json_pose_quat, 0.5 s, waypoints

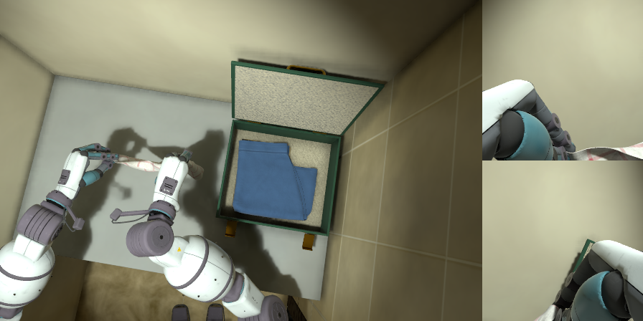R 779 -93 387, 46 -5 -89, 80 -40 44, 0, tips 20 48 155, 30 65 155, 5 61 155. L 797 114 340, 38 -52 -77, -91 -6 -40, 0, tips 18 -53 153, 31 -61 155, 6 -62 154. Base. Camera 629 -265 1330, 15 0 -99, -2 -100 0
{"right": {"position": [0.779, -0.093, 0.387], "rotation": [0.151, 0.818, 0.524, 0.183], "gripper": 0.000, "thumb": [0.020, 0.048, 0.155], "index": [0.030, 0.065, 0.155], "middle": [0.005, 0.061, 0.155]}, "left": {"position": [0.797, 0.114, 0.340], "rotation": [0.044, 0.646, -0.683, 0.338], "gripper": 0.000, "thumb": [0.018, -0.053, 0.153], "index": [0.031, -0.061, 0.155], "middle": [0.006, -0.062, 0.154]}, "base": [0.000, 0.000, 0.000]}

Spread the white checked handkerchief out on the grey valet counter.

{"right": {"position": [0.778, -0.097, 0.369], "rotation": [0.162, 0.768, 0.601, 0.150], "thumb": [0.026, 0.085, 0.138], "index": [0.028, 0.041, 0.145], "middle": [0.007, 0.049, 0.148]}, "left": {"position": [0.815, 0.126, 0.359], "rotation": [-0.022, 0.612, -0.743, 0.271], "thumb": [0.025, -0.083, 0.139], "index": [0.028, -0.040, 0.144], "middle": [0.007, -0.053, 0.149]}}
